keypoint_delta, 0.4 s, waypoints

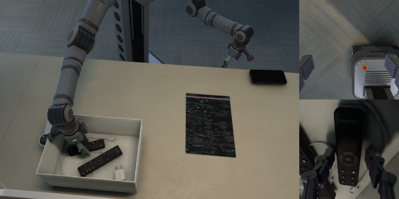R -247 928 380, 17 98 -8, -27 12 96, 52. L 463 1045 925, -2 100 3, -76 0 -65, 106. Camera 1704, 1 84 55, 100 -1 0

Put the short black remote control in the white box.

R500483500502500495499501504 L500500500
